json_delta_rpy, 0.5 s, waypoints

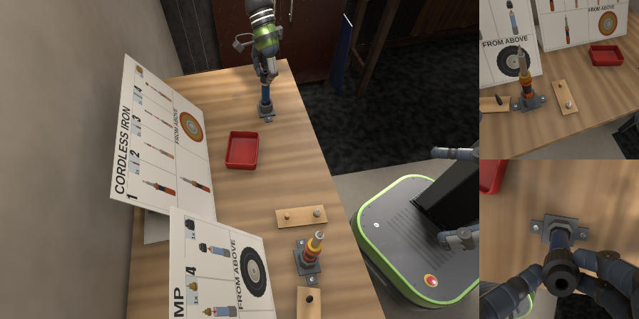R 423 -574 150, 0 0 -100, -17 -99 0, 22, tips 0 -20 145, 12 20 146, -12 18 146. L 458 -58 289, 55 -61 -57, -75 -66 0, 126, tips 0 75 145, 12 -74 147, -12 -74 147. Camera 786 -54 682, -23 -50 -84, -84 53 -9

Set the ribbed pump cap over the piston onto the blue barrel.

{"right": {"position": {"x": 0.1, "y": -0.2, "z": -6.6}, "rotation": {"roll": -0.1, "pitch": 0.0, "yaw": 0.0}, "grip": 0.06, "thumb": {"thumb_x": 0.0, "thumb_y": 11.1, "thumb_z": -3.3}, "index": {"index_x": 0.0, "index_y": -8.8, "index_z": -2.9}, "middle": {"middle_x": 0.0, "middle_y": -10.6, "middle_z": -3.7}}, "left": {"position": {"x": -0.1, "y": 0.1, "z": 0.0}, "rotation": {"roll": -0.1, "pitch": 0.0, "yaw": 0.0}}}
